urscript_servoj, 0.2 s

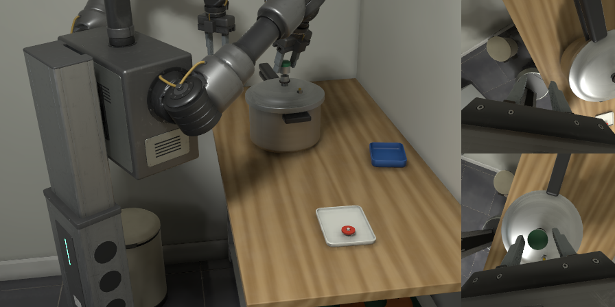R joints 119 -1 -120 69 -47 44 -98, 599 41 1069, -2 34 -94, 100 5 0, 56. L joints 135 29 -123 109 -68 33 6, 492 238 1088, 0 0 -100, 35 -94 0, 45. Torso joints 699. Base. Camera -587 -1302 1702, 52 72 -46, 80 -60 -4
servoj([2.0835, -0.0162, -2.0880, 1.2123, -0.8186, 0.7594, -1.7067]) # right
rq_move(124) # right
servoj([2.3543, 0.4984, -2.1522, 1.9108, -1.1921, 0.5798, 0.1074]) # left
rq_move(151) # left
set_torso([0.699])
set_base([0.000, 0.000, 0.0000])

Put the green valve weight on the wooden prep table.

servoj([2.0835, -0.0153, -2.0884, 1.2134, -0.8187, 0.7592, -1.7070]) # right
rq_move(217) # right
set_base([0.000, 0.000, 0.0001])
